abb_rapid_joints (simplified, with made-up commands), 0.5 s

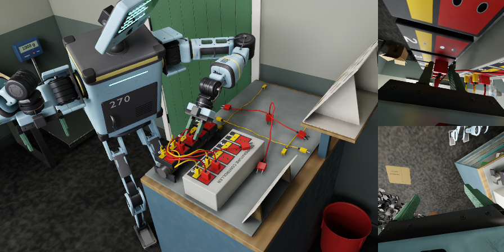R joints 139 77 -80 124 -63 115 -126, 321 -367 310, 0 0 -100, 0 100 0, 110. L joints 110 64 -99 134 82 -38 -1, 401 120 124, 23 -67 -71, 95 32 1, 36. Torso joints 448. Base. Camera 1303 -342 936, -71 36 -60, 52 85 -11
T_ROB_R: MoveAbsJ [138.6,77.4,-80.2,124.4,-62.9,115.3,-126.3], v10, fine, tool0;
T_ROB_R: g_MoveTo 110.0;
T_ROB_L: MoveAbsJ [109.6,63.6,-98.9,134.0,81.6,-37.7,-0.7], v10, fine, tool0;
T_ROB_L: g_MoveTo 36.3;
Set_torso [448.0];
Set_base [0.0,0.0,0.0];

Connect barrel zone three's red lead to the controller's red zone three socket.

T_ROB_R: MoveAbsJ [138.6,77.4,-80.3,124.5,-62.9,115.2,-126.2], v10, fine, tool0;
T_ROB_L: MoveAbsJ [111.0,66.5,-97.9,135.2,85.8,-39.1,-3.8], v40, fine, tool0;
T_ROB_L: g_MoveTo 41.7;
Set_base [0.0,-0.1,0.0];
